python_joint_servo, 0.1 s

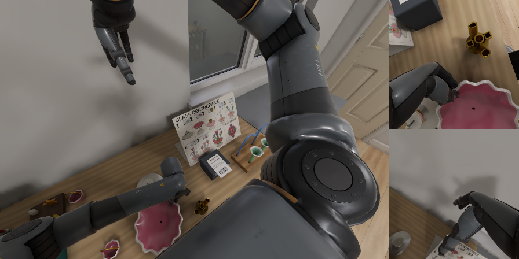R joints 97 68 -51 104 -96 98 -123, 489 -84 570, 0 0 -100, 100 0 0, 96, tips 17 -13 122, 29 106 123, 6 107 125, -18 107 121. L joints 52 17 -89 102 54 -87 31, 306 -47 45, -26 65 -72, -27 66 70, 0, tips 16 -40 123, 24 -54 124, 6 -53 124, -13 -40 61. Torso joints 744. Base. Head -34 48. Camera 116 -44 717, 55 -37 -74, -56 -83 0
right.servo_j([1.701, 1.180, -0.883, 1.817, -1.674, 1.718, -2.142])
right.gripper.move(0.096)
right.move_thumb(0.017, -0.013, 0.122)
right.move_index(0.029, 0.106, 0.123)
right.move_middle(0.006, 0.107, 0.125)
right.move_ring(-0.018, 0.107, 0.121)
left.servo_j([0.905, 0.301, -1.561, 1.780, 0.937, -1.519, 0.536])
left.gripper.move(0.000)
left.move_thumb(0.016, -0.040, 0.123)
left.move_index(0.024, -0.054, 0.124)
left.move_middle(0.006, -0.053, 0.124)
left.move_ring(-0.013, -0.040, 0.061)
torso.move(0.744)
base.move(0.000, 0.000, 0.000)
head.move(-0.592, 0.838)

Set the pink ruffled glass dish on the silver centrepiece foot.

right.servo_j([1.701, 1.181, -0.883, 1.819, -1.673, 1.717, -2.142])
left.servo_j([0.929, 0.319, -1.518, 1.843, 0.973, -1.578, 0.553])
left.move_thumb(0.022, -0.073, 0.104)
left.move_index(0.022, -0.036, 0.115)
left.move_middle(0.006, -0.037, 0.115)
left.move_ring(-0.013, -0.041, 0.059)
